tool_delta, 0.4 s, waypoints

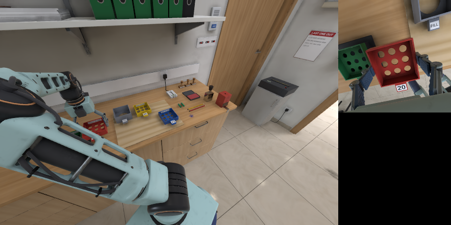R -411 484 409, 1 100 1, 89 -1 45, 109. Base. Camera 598, 0 67 74, 100 0 0

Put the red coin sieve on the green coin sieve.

R511408488501500500491
